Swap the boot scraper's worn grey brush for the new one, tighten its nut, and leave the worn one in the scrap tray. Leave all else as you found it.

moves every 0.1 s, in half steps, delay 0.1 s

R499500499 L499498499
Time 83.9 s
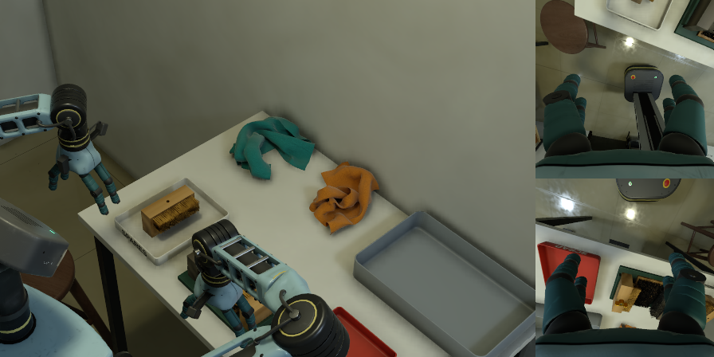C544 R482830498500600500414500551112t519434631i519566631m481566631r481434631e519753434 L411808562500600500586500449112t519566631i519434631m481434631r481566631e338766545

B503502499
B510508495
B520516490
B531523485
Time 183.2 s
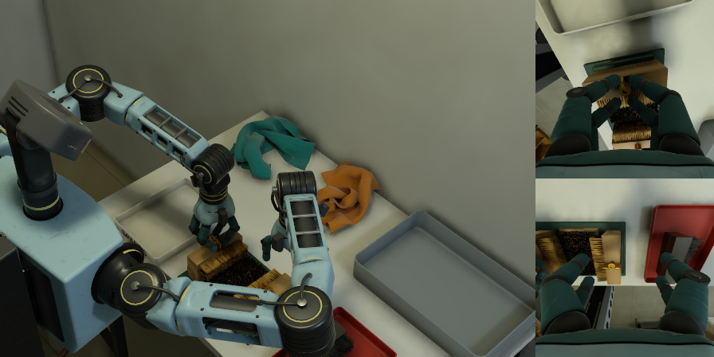C544 R518831533500600500568500426092t519446631i519554631m481554631r481446631e518776457 L477848566500600500589500546010t519512631i519487631m481488630r481513632e412777603

L497500500500646500500r500499499
L497500500500650500500i500502499
L497500500500652500500r500498499
L497500500499652499500
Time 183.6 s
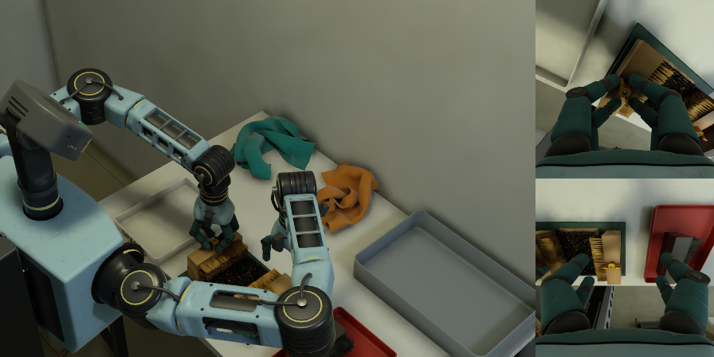C544 R518831534500600500568500426092t519446631i519554631m481554631r481446631e518776457 L477849566499600500593501464010t519512631i519487631m481488630r481514631e412779603

L497500500499652499500
L497500500499652499500
L497500500500652500500i500502500r500497500
L497500500500652500500
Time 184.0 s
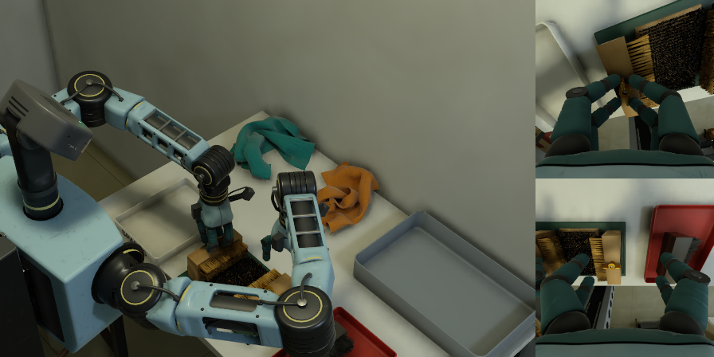C544 R518831534500600500568500426092t519446631i519554631m481554631r481446631e518776457 L477849566499600500530500405009t519512631i519487631m481488630r481514631e412781603

L497500500500652500500
L497500500500652500500r500497499
L497496500500648500500
L497482500499618499500
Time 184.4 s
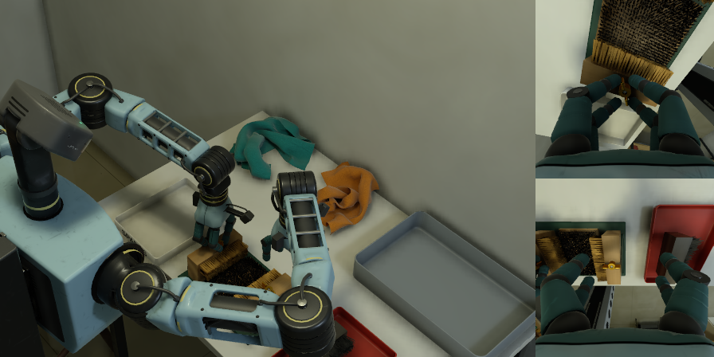C544 R518831533500600500568500426092t519446631i519554631m481554631r481446631e518776457 L477849566499600501445500417009t519512631i519487631m481488630r481513631e412782603

L497466500499574499500
L497468500500496500500i500502499
L497480500500424500500e500478497
L499492499500374500500i500500499r500500499e501482496
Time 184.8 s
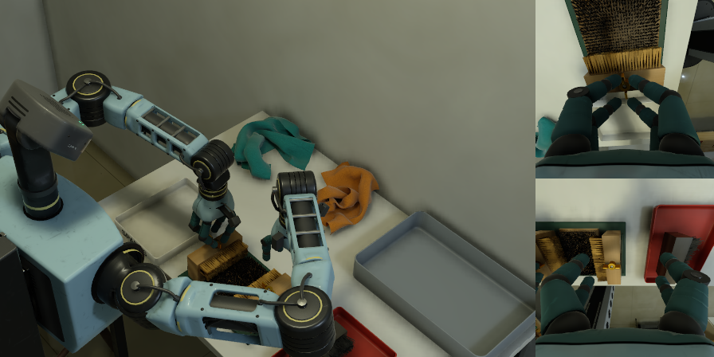C544 R518831534500600500568500426092t519446631i519554631m481554631r481446631e518776457 L477844566500600500421500438008t519512631i519488631m481488630r481511631e411781604

L499498499500354500500i500499500r500501500e500486497
L497498500500350500500r500502501
L497498500500348500500
L497498500500348500500
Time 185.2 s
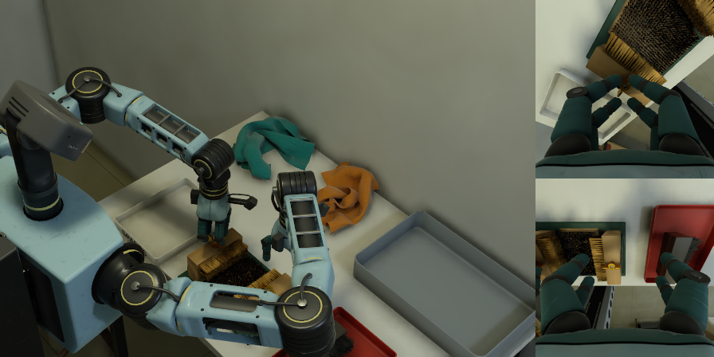C544 R518831534500600500568500426092t519446631i519554631m481554631r481446631e518776457 L477844566500600500493500400008t519512631i519488631m481488630r481512631e411779603

L497500500500348500500
L497500500500348500500
L497500500500348500500
L497498500500348500500
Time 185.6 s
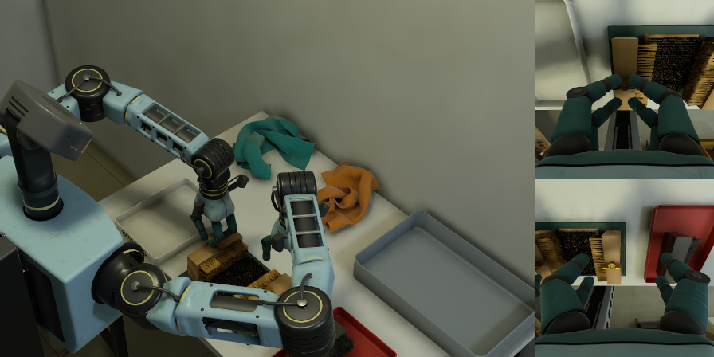C544 R518831534500600500568500426092t519446631i519554631m481554631r481446631e518776457 L477844566500600499574500433008t519512631i519488631m481488630r481513631e411777603

L497498500500348500500
L496498499501348501500
L496502499501354501500
L497518500500382500500
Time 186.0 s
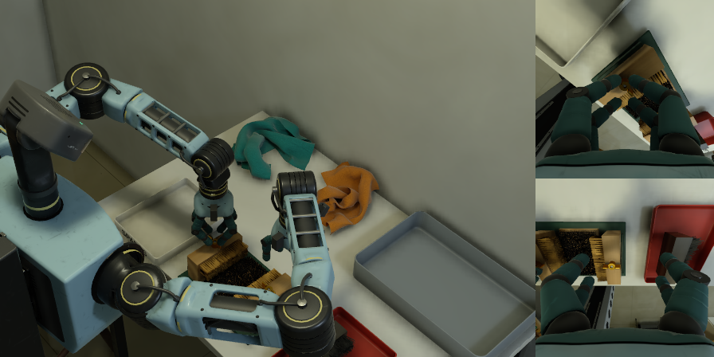C544 R518831534500600500568500426092t519446631i519554631m481554631r481446631e518776457 L477844566500600500599500516008t519512631i519488631m481488630r481513631e411776603

L497532500500426500500
L497530500500504500500
L497518500500578500500
L499506499500626500500r500499499e504512499
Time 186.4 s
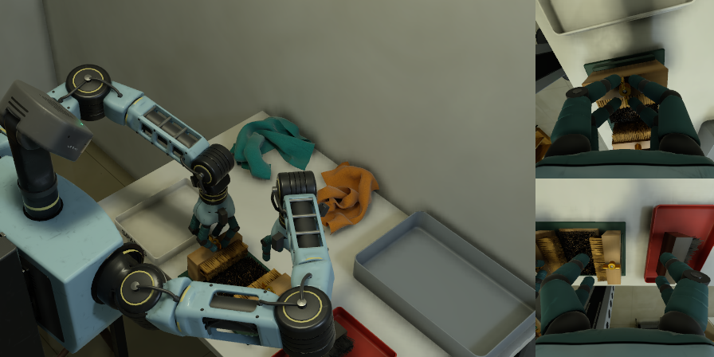C544 R518831534500600500568500426092t519446631i519554631m481554631r481446631e518776457 L477848566500600500589501546009t519512631i519487631m481488630r481513632e412776602

L499502499500646500500i500501500
L499500499500652500500
L497500500499652499500
L497500500499652499500
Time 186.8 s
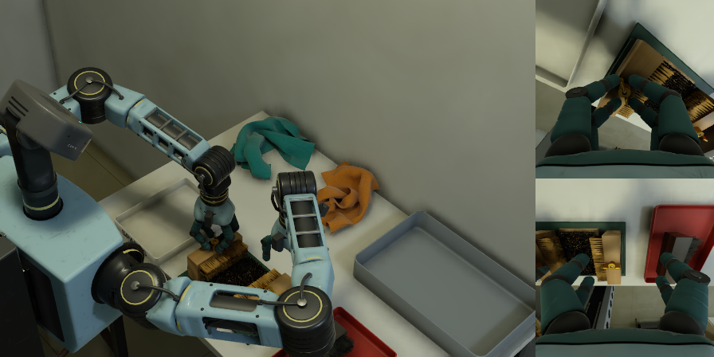C544 R518831534500600500568500426092t519446631i519554631m481554631r481446631e518776457 L478849566499600500593501464010t519512631i519486631m481488630r481513631e412778602

L497500500499652499500i500502500
L497498500500652500500
L497498500500652500500i500503500r500498500
L497500500500652500500r500498499
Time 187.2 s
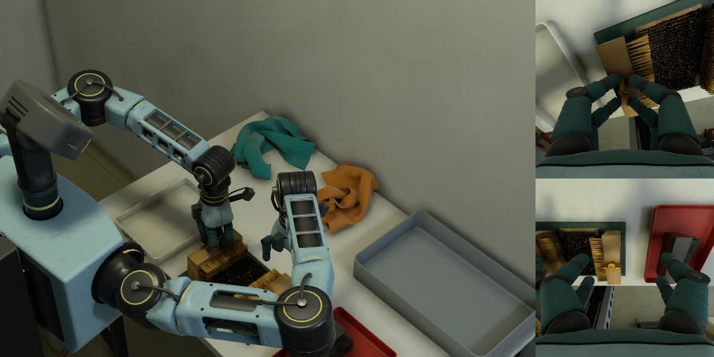C544 R518831534500600500568500426092t519446631i519554631m481554631r481446631e518776457 L477849566499600500530500405010t519512631i519486632m481488630r481514631e412780603

L497500500499652499500i500503499r500497499
L497500500499652499500
L497500500500644500500
L497500500500602500500
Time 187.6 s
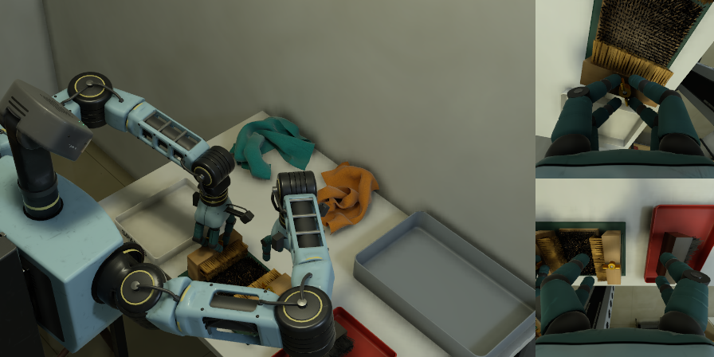C544 R518831534500600500568500426092t519446631i519554631m481554631r481446631e518776457 L478849566500600500445500417009t519512631i519487631m481488630r481513631e412782603

L497500500500556500500i500502499
Le503494497
hold
hold
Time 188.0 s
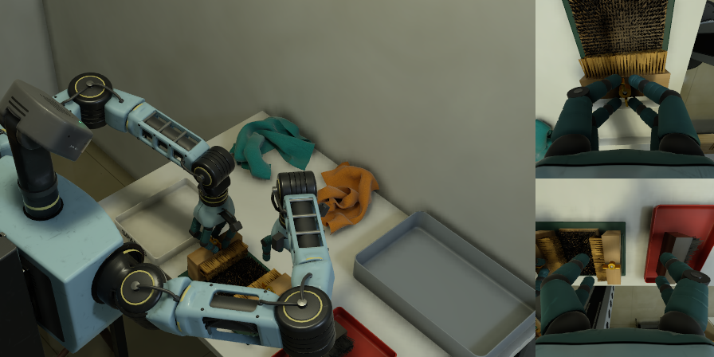C544 R518831534500600500568500426092t519446631i519554631m481554631r481446631e518776457 L478849566500600500419500441008t519512631i519488631m481488630r481513631e412782603

L497498500
Lr500497500
L497488500500508500500
L497470500500522500500
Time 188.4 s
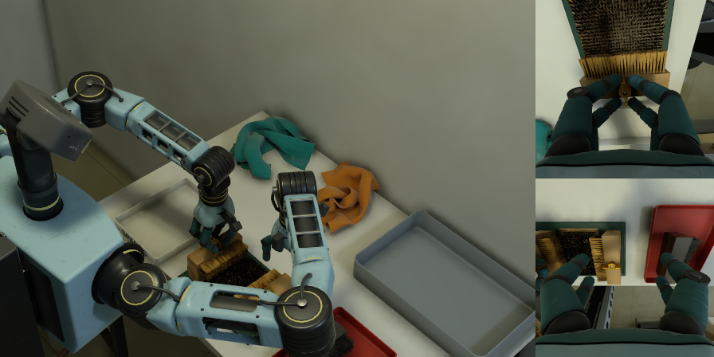C544 R518831534500600500568500426092t519446631i519554631m481554631r481446631e518776457 L477849566500600500419500441008t519512631i519488631m481488630r481512631e412781603

L497464500500502500500i500501499
L496472499500446500500
L496488499500392500500i500499500r500499499
L497496500501362499500r500501500
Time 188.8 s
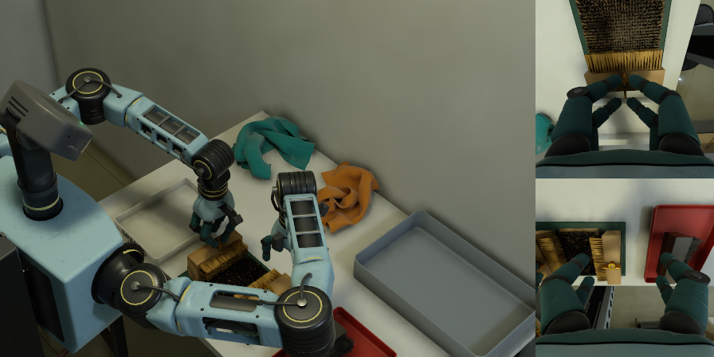C544 R518831534500600500568500426092t519446631i519554631m481554631r481446631e518776457 L477844566500600500427500432007t519512631i519489630m481488630r481510631e411779603

L497498500501352499500r500502500
L497498500500348500500
L497500500500348500500
L497500500500348500500
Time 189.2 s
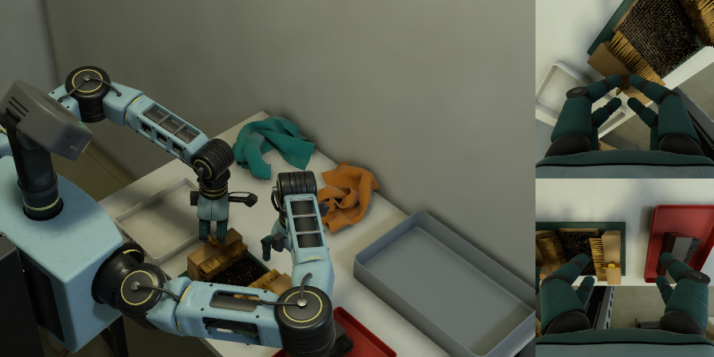C544 R518831534500600500568500426092t519446631i519554631m481554631r481446631e518776457 L477844566499600500505500400008t519512631i519488631m481488630r481512631e411778603

L497500500500348500500
L497498500500348500500e501484496
L497498500500348500500
L499498499500348500500
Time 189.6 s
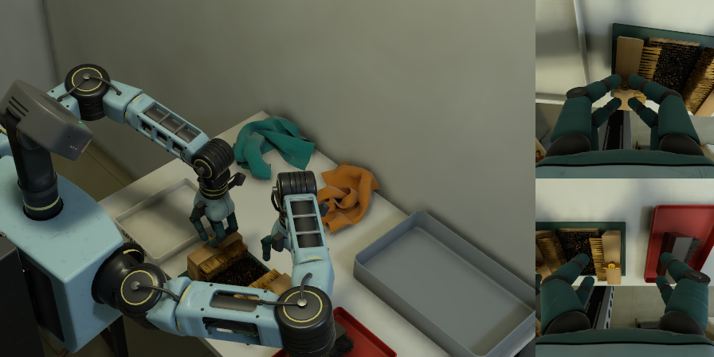C544 R518831534500600500568500426092t519446631i519554631m481554631r481446631e518776457 L477844566499600500581500441008t519512631i519488631m481488630r481512631e411776603

L497498497500348500500
L497498500500348500500
L497510500500368500500
L497526500500400500500
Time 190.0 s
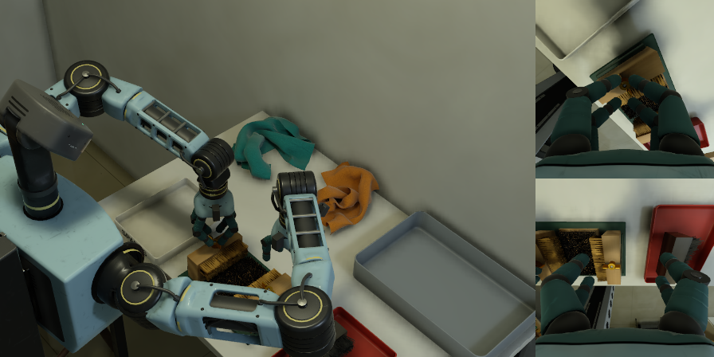C544 R518831534500600500568500426092t519446631i519554631m481554631r481446631e518776457 L477844566500600499596500526008t519512631i519488631m481488630r481512631e411774602

L497532500500438500500
L497524500500468500500
hold
hold
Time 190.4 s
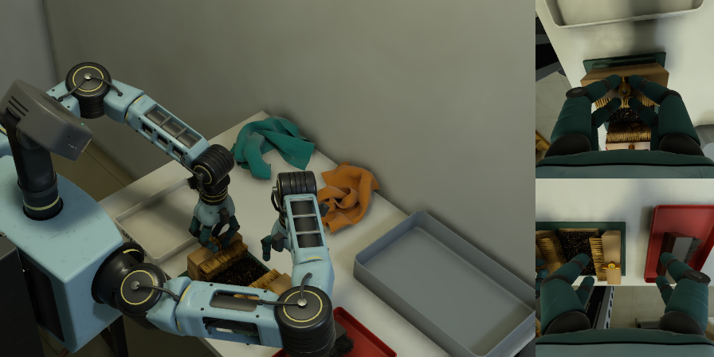C544 R518831534500600500568500426092t519446631i519554631m481554631r481446631e518776457 L477849566500600499581500559009t519512631i519487631m481488630r481513631e412774602

hold
hold
Lt500496500i500504500m500504500r500495500
hold
Li500504500r500495500
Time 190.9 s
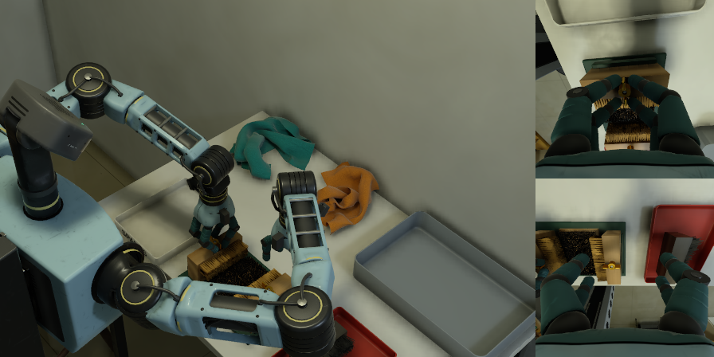C544 R518831534500600500568500426092t519446631i519554631m481554631r481446631e518776457 L477849566500600499580500560006t519511631i519489631m481489631r481511631e412775602

Lt500496501i500499500m500504501r500500499
Lt500496501i500499500m500504501r500501500
Lt500497500i500501499m500499500r500498499
Lt500493496i500514495m500511494r500485494
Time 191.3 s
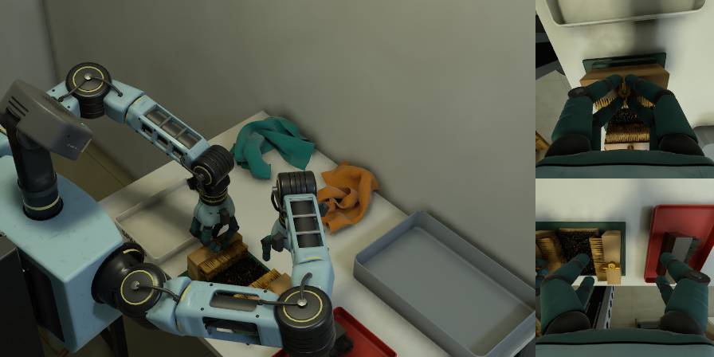C544 R518831534500600500568500426092t519446631i519554631m481554631r481446631e518776457 L477849566500600499580500560002t519507632i519489631m481492632r481511631e412774602

Lt500486491i500525487m500523486r500473486
Lt500481487i500532480m500530479r500467479
L496498499
L496498499500526500500t500482489r500470480
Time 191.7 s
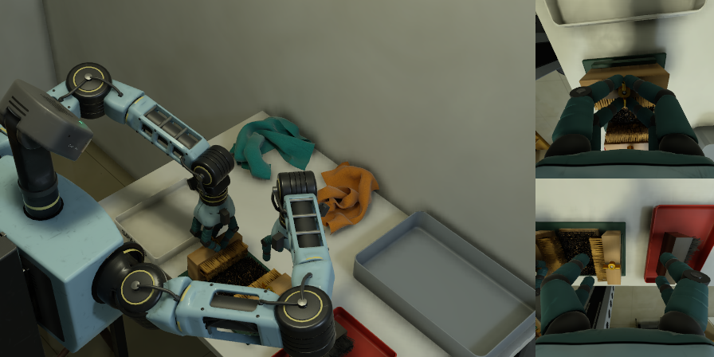C544 R518831534500600500568500426092t519446631i519554631m481554631r481446631e518776457 L478849566500600499580500560000t519505630i519492630m481493630r481507631e412775602

L496498499500570500500
L496498499500612500500i500529481
L496498499501634499500
L496498499501642499500
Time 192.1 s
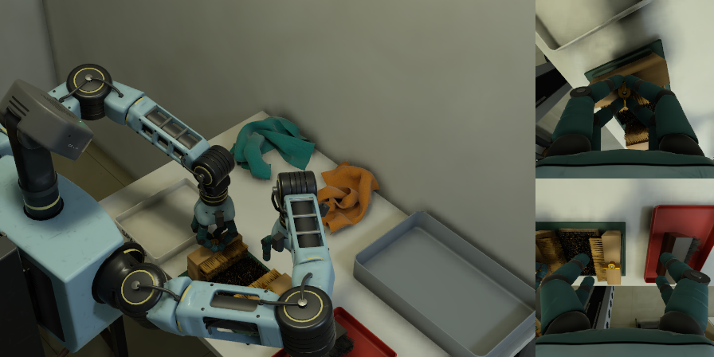C544 R518831534500600500568500426092t519446631i519554631m481554631r481446631e518776457 L478849566500600499598500522000t519506630i519492630m481494630r481507631e412776602

L496498499501644499500
L497498500500644500500e500506500
L497498500500644500500
L497498500500644500500
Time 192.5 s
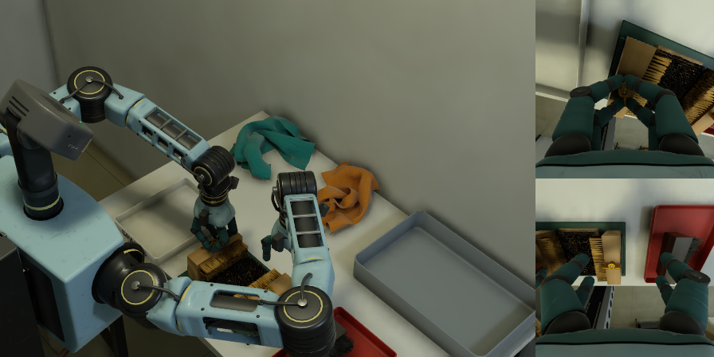C544 R518831534500600500568500426092t519446631i519554631m481554631r481446631e518776457 L477849566500600499581500441000t519506630i519492630m481494630r481507631e412778603

L497498500501644499500
L497498500501644499500
L497498500500644500500
L497498500500644500500
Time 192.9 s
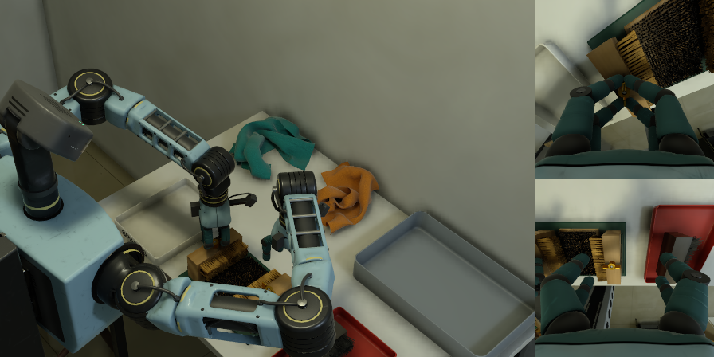C544 R518831534500600500568500426092t519446631i519554631m481554631r481446631e518776457 L477849566499600500509500400000t519506630i519492630m481494630r481507631e412779603

L497498500500644500500
L497498500499638499500
L497498500499626499500
L497498500500612500500
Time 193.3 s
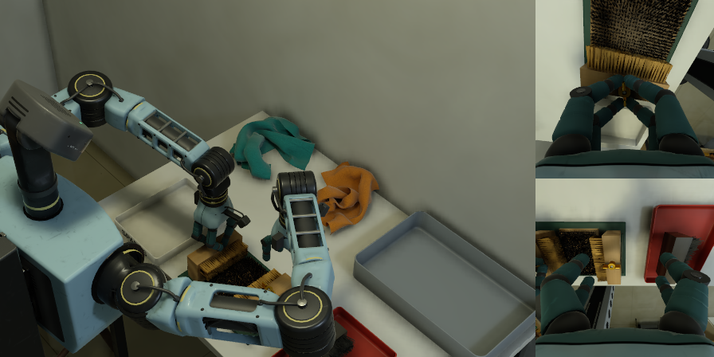C544 R518831534500600500568500426092t519446631i519554631m481554631r481446631e518776457 L477849566500600501433500426000t519505630i519492630m481494630r481508631e412781603

L497498500500598500500
L497498500500586500500
L497498500500574500500t500484490i500531480m500527481
L497498500500556500500
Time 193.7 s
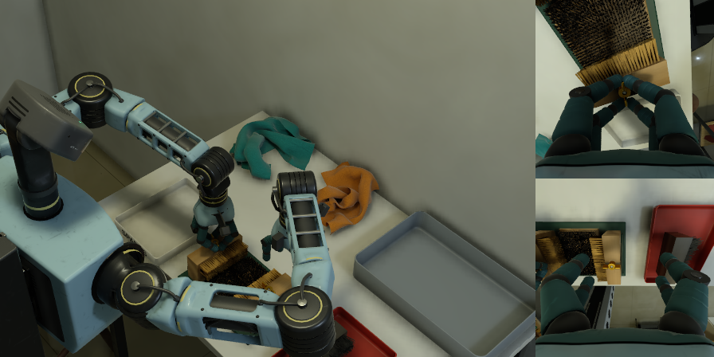C544 R518831534500600500568500426092t519446631i519554631m481554631r481446631e518776457 L477849566500600501404500473000t519504629i519490631m481495629r481509631e412782603

L497498500500534500500
Lm500525483r500467479
hold
hold
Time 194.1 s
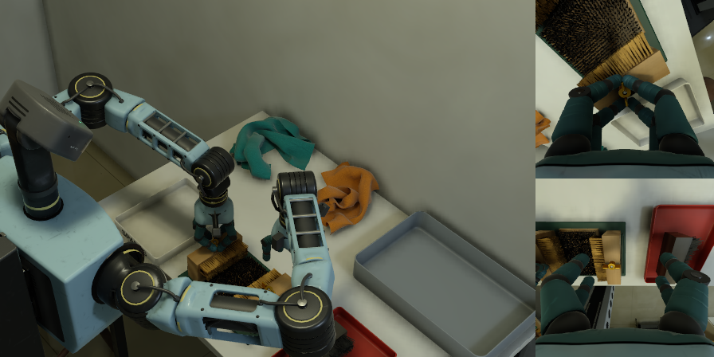C544 R518831534500600500568500426092t519446631i519554631m481554631r481446631e518776457 L477849566500600501400500491000t519504629i519490631m481496629r481510631e412782603

hold
L497498500499494499500t500492496i500518491m500513492r500482491
L497498500499484499500t500499500i500499500m500501500r500501500
L497498500499478499500t500502500i500498500m500498500r500502500
L497494500500476500500t500503500i500496500m500497500r500504500
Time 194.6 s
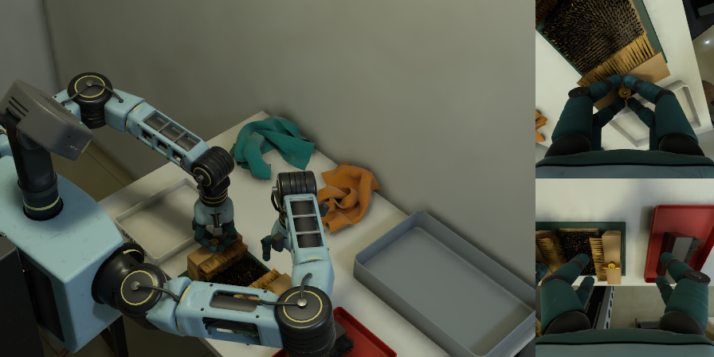C544 R518831534500600500568500426092t519446631i519554631m481554631r481446631e518776457 L477849566500600500401500485000t519506630i519489631m481494630r481511631e411782604

L497482500500482500500t500511500i500489500m500489500r500510500
L496462499t500525500i500478500m500473500r500521500
L490430499t500531500i500476500m500469500r500524500e492462503
L483404497t500521500m500478500
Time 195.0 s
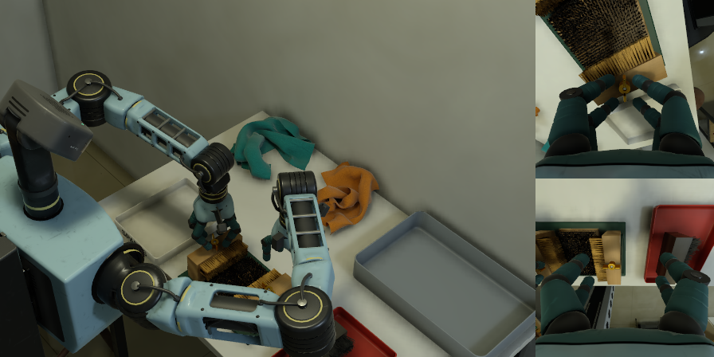C544 R518831534500600500568500426092t519446631i519554631m481554631r481446631e518776457 L477845566500600500403500475031t519523630i519476631m481478631r481524632e411781604

L456394496t500509501m500489500
L432398492t500502501
L418418492
L421440492
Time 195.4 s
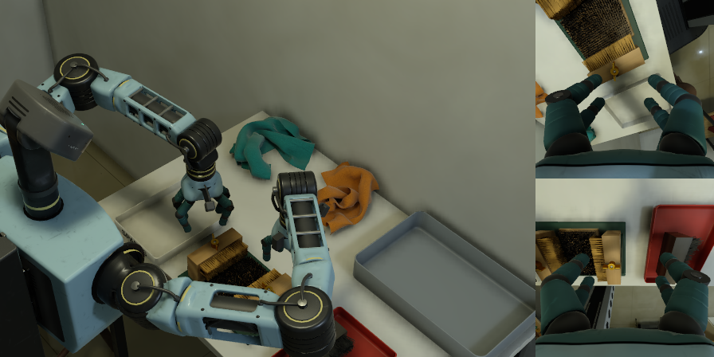C544 R518831533500600500568500426092t519446631i519554631m481554631r481446631e518776457 L470828565501600500403501475059t519538631i519462631m481462631r481537631e406772606

L438464494
L459478496
hold
hold
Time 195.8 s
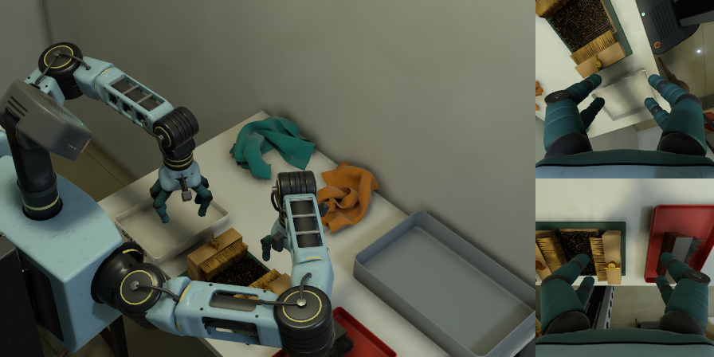C544 R518831534500600500568500426092t519446631i519554631m481554631r481446631e518776457 L460822564501600500403501475060t519538631i519462631m481462631r481538631e399768610

L496498499
hold
hold
hold
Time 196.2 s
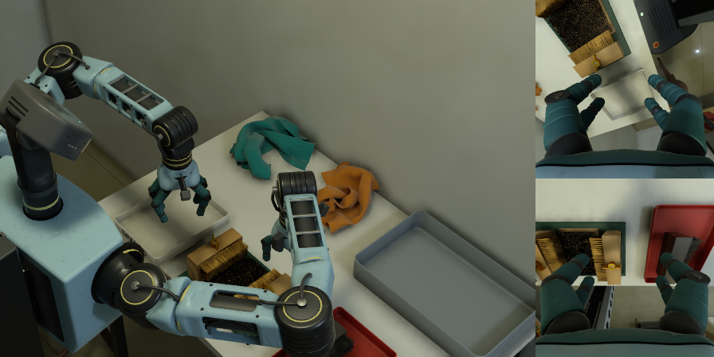C544 R518831534500600500568500426092t519446631i519554631m481554631r481446631e518776457 L460821564500600500403500475060t519538631i519462631m481462631r481538631e399768610

hold
hold
hold
hold
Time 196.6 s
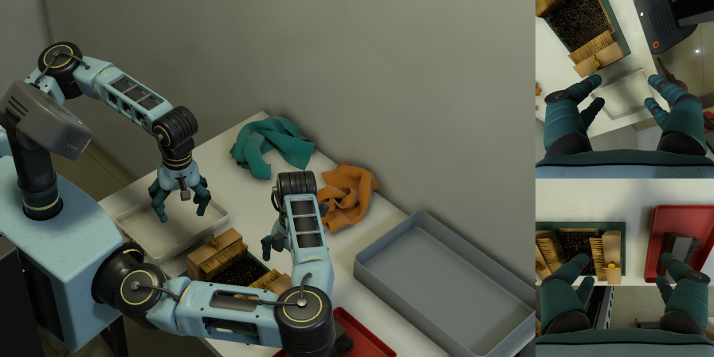C544 R518831534500600500568500426092t519446631i519554631m481554631r481446631e518776457 L460821564500600500403500475060t519538631i519462631m481462631r481538631e399768610

done
